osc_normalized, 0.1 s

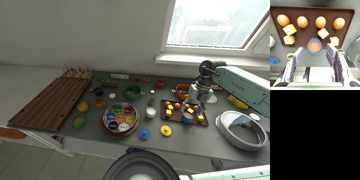R 593 -247 84, -18 2 -98, 0 -100 -2, 72. Base. Camera 237 12 551, 70 10 -70, 14 -99 0

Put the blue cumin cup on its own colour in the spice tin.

[-0.008, 0.004, -0.046, -0.002, 0.015, -0.003, -0.20, 0.000, 0.000, 0.000]
